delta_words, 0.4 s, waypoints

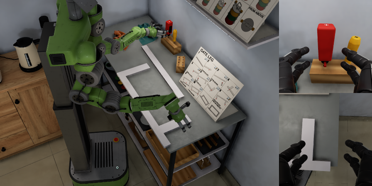R 226 1303 991, 32 93 19, 50 0 -86, 90, tips 19 -53 147, 18 53 147, -18 53 147, -18 -53 146. L 178 1300 1891, 84 24 49, 50 0 -87, 73, tips 18 44 147, 18 -45 146, -18 -45 146, -18 46 147. Base. Camera 1463, -1 73 68, 100 1 0

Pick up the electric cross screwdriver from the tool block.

R right 0 tipaway 0 open 1t500500500i500500500m500500500r500500500 L right 30 down 6 away 20 tipaway 0 close 16t500491499i500515498m500516498r500485498 B500500499
